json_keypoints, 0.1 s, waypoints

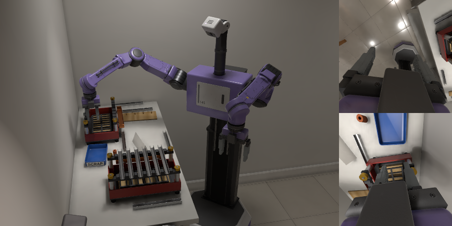R 518 -541 1076, 0 1 -100, 68 -73 -1, 40. L 601 301 1162, 0 0 -100, 0 -100 0, 94. Base. Camera 1759 678 1975, -76 -45 -46, -50 86 -1
{"right": {"points": [518.7, -541.5, 1195.5, 498.1, -518.7, 1075.7, 538.7, -562.4, 1075.3]}, "left": {"points": [601.0, 301.0, 1281.9, 601.0, 244.0, 1161.9, 601.0, 358.0, 1161.9]}, "base": [0.0, 0.0, 0.000]}

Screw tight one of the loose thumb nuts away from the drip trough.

{"right": {"points": [518.2, -569.8, 1186.6, 492.2, -554.5, 1066.7, 543.5, -584.8, 1066.5]}, "left": {"points": [601.3, 301.2, 1281.6, 601.2, 244.2, 1161.6, 601.2, 358.2, 1161.6]}, "base": [-0.1, 0.0, 0.000]}
